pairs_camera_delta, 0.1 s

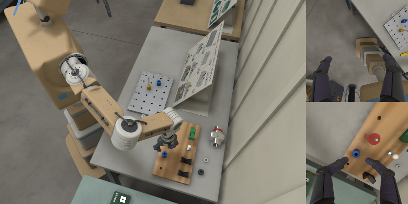R 63 231 1159, -2 54 84, 97 -20 15, 43, tips 0 -30 146, 0 29 146. L -278 -532 1311, 0 55 84, 55 70 -46, 126, tips 0 75 146, 0 -74 147. Base. Camera 1207, 0 -55 -84

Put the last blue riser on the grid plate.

R: position x=-3 y=+20 z=+19 rotation rx=-0.3 ry=+0.9 rz=+0.1 grip=-1 index index_x=+0 index_y=+0 index_z=+0 | L: position x=+0 y=+0 z=+0 rotation rx=+0.0 ry=+0.1 rz=+0.0 | base forward=+0 left=+0 turn_left=+0.0
